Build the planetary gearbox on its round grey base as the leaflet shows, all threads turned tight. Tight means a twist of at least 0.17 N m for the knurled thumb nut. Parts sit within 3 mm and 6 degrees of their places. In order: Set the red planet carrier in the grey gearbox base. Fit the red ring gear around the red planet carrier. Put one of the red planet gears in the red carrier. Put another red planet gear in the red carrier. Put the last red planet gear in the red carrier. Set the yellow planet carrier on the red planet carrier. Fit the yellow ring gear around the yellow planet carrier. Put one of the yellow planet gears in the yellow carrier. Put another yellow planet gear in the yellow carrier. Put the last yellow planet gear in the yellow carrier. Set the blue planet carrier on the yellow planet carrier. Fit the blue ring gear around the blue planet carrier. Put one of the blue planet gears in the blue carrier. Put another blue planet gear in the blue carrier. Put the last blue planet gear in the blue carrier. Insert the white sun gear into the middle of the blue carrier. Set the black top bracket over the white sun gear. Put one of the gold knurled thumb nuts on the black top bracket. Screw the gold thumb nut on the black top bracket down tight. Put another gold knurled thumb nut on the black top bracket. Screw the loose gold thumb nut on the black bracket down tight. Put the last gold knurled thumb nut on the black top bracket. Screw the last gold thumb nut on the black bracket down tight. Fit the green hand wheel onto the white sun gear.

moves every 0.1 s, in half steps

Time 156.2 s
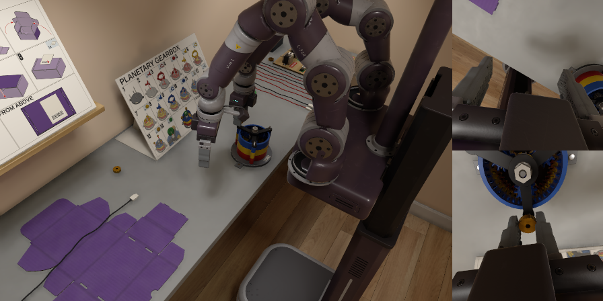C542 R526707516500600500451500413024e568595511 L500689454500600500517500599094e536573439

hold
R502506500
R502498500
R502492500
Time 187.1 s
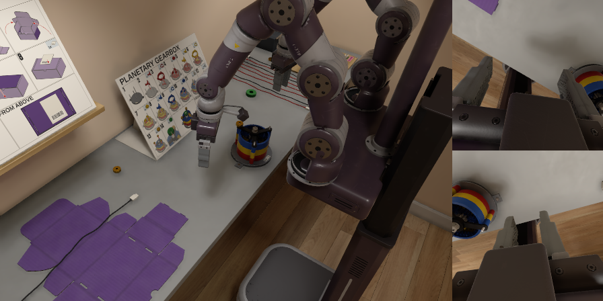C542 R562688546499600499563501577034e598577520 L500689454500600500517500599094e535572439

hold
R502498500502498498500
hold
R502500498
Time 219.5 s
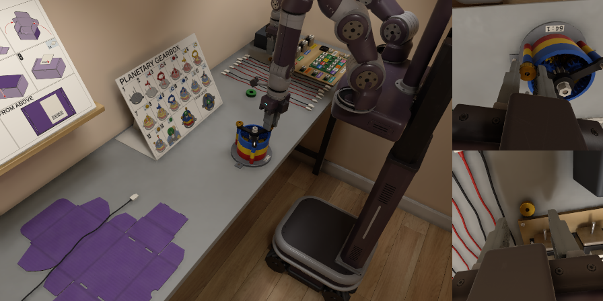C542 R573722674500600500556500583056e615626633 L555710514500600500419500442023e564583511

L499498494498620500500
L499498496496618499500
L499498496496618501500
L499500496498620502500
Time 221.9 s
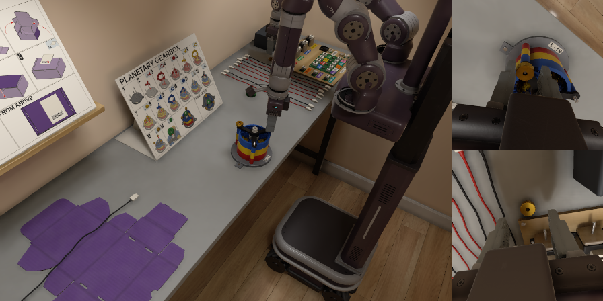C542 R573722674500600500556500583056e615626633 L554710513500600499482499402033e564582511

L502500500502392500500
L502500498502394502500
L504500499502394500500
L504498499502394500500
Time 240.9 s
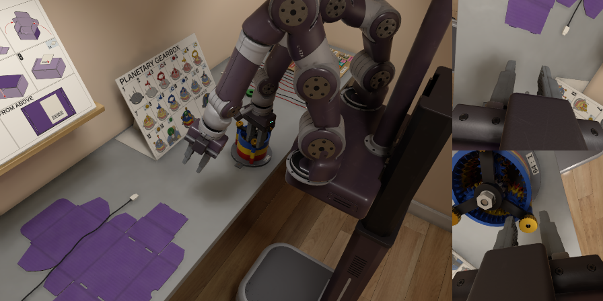C542 R538709492498600500575502433033e573591497 L491687440470595504414471542034e537568432

R502498502502384500500
R502500500502384498500
R502500500500384498500
R502498500500382500500
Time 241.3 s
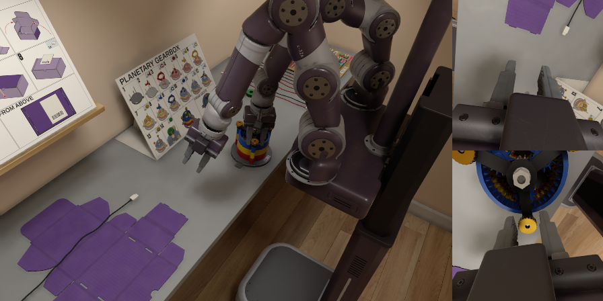C542 R538709492498600501600502501033e572591497 L491687440470595504414471542034e537568432

R502498500500384500500
R502498500502384500500
R502498500502384500500
R502498500500384500500e506504501
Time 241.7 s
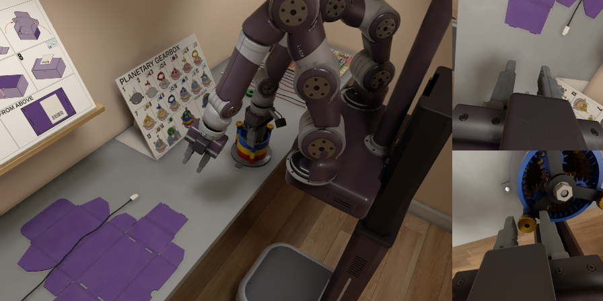C542 R538709492498600500559501581033e572590497 L491687440470595504414471542034e537568432

R502500500500384498500
R502498500502384500500
R504498501502382500500
R504498501502384500500
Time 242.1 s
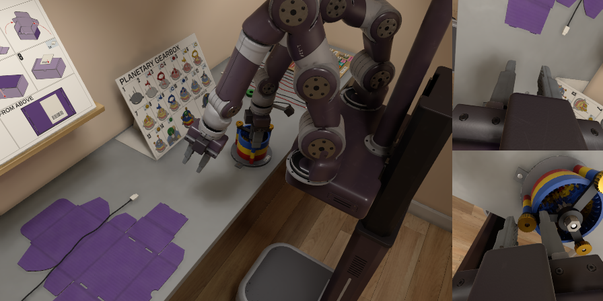C542 R538709492498600500490500600033e573591497 L491687440470595504414471542034e537568432

R502500500502382498500
R502498500502382498500
R502498500500384500500
R504500501500384500500
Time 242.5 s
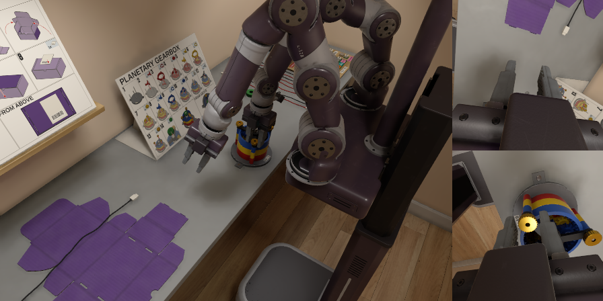C542 R538709492498600500413499550033e573591497 L491687440470595504414471542034e537568432

R504500503502384500500
R502498500502384500500
R502498500502384500500
R502498500500384500500
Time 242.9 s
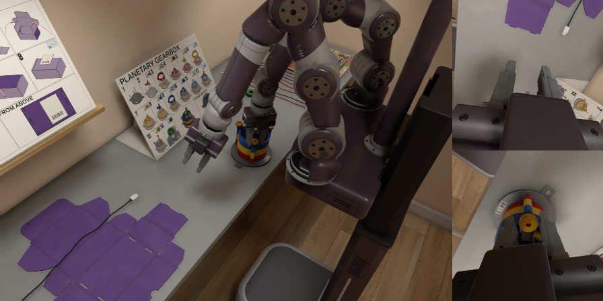C542 R538709492498600500405498470033e572591497 L491687440470595504414471542034e537568432

R502498500500384500500
R502498500502382500500
R502500500502390500500
R502500500500428500500
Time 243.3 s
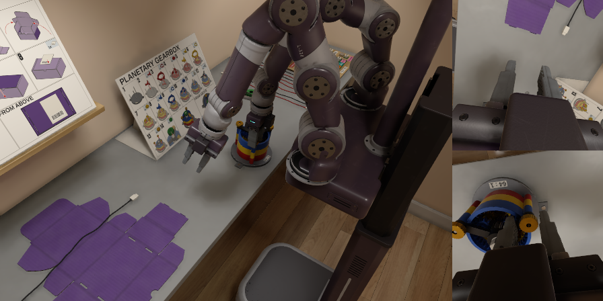C542 R538709492498600500455499411033e572590497 L491687440470595504414471542034e537568432

R502498500500480500481
R502498500500542500500
R504498501500590500500
R504498503500614500500
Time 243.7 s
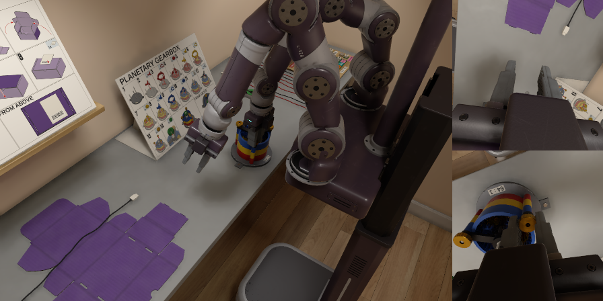C542 R538709492499600500426499433023e572590497 L491687440470595504414471542034e537568432

R504498503498618502500
R504498503498618502500
R504498501500618500500
R504498501500616500500
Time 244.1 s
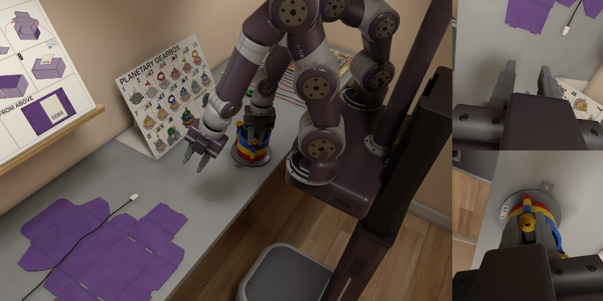C542 R538709492498600500400498500023e572590497 L491687440470595504414471542034e537568432

R504498501498616500500
R502498500498618502500
R502498500500616502500
R502498500498616502500
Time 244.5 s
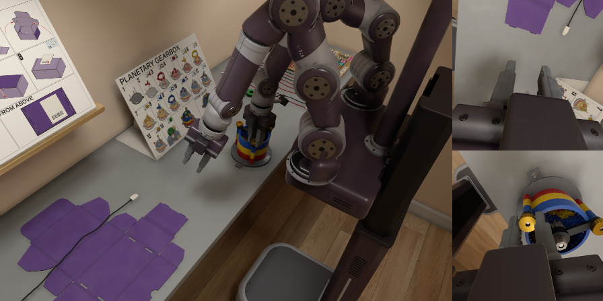C542 R538709492498600500441499581022e572590497 L491687440470595505414471542034e537568432

R502498500498616502500
R502498502498616502500
R500498502498616500490
R500498502498616500500e506504501
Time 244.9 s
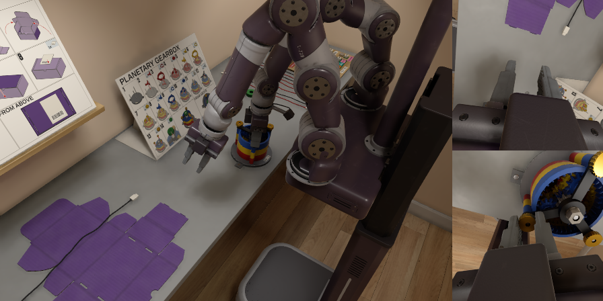C542 R538709492498600500510500600022e572590497 L491687440470595505414471542034e537568432

R501498504498618502500
R501498504500618502500
R501498504500618502500
R501498504500618502500
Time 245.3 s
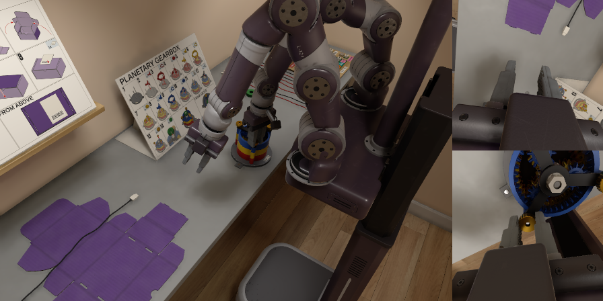C542 R538709491498600500581501559022e573591497 L491687440470595505414471542034e537568432

R501498504500618502500
R501498504500616502500
R503498507500616502500
R503498507500618502500
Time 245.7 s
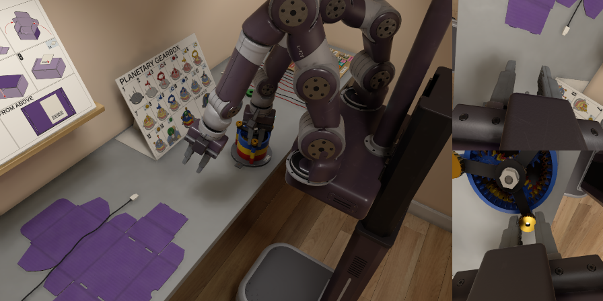C542 R538709491499600500595501470022e573591497 L491687440470595505414471542034e537568432

R503496505500616502500
R505496505500618502500
R505496505500610500500
R505496505500572500500
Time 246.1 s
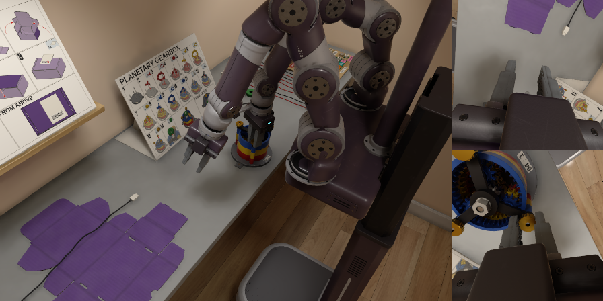C542 R538709491498600500546501411022e573591497 L491687440470595505414471542034e537568432

R505496505500528500500
hold
hold
R505496505502452498511
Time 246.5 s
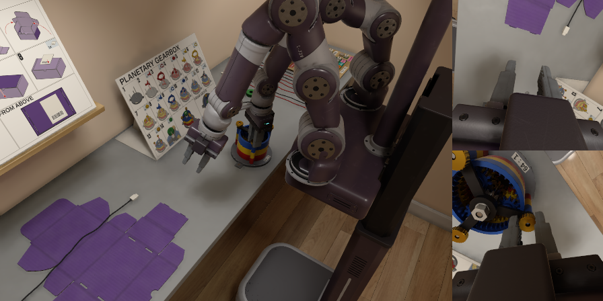C542 R538709491498600500543501410023e573591497 L491687440470595505414471542034e537568432

R505496505502406498500
R504498503502384500500
R502500500500384500500
R502500498500384500500
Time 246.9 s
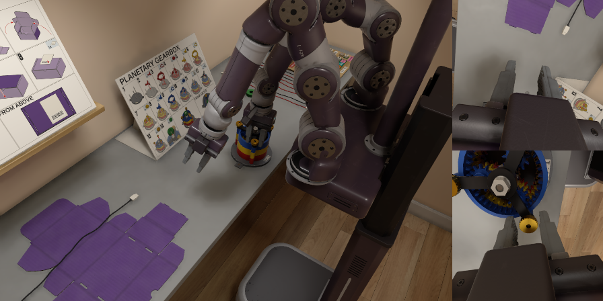C542 R538709492498600500595502469033e573591497 L491687440470595504414471542034e537568432

R502498500502384500500
R504498501502384500500
R504498501502384498500
R502500500500384498500
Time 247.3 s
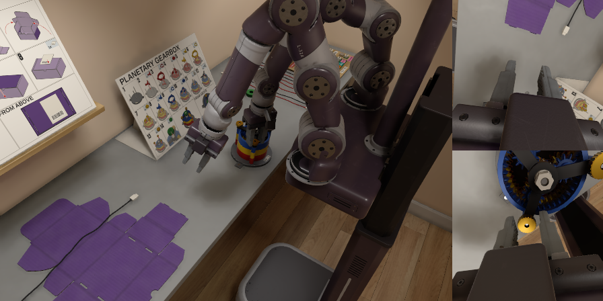C542 R538709492498600501591502540033e573590497 L491687440470595504414471542034e537568432

R500498500500382500500
R502498500500384500500
R502498500502382500500
R502500500502384500500
